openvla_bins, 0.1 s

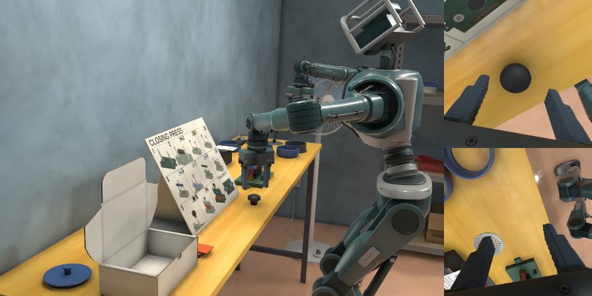R 332 -145 2131, -9 99 10, 88 13 -47, 60. L 111 122 1612, -3 97 23, 91 -7 40, 68. Base. Camera 544, 3 -97 -22

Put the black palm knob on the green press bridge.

128 128 128 128 128 128 138 128 128 128 128 128 128 158 128 128 128
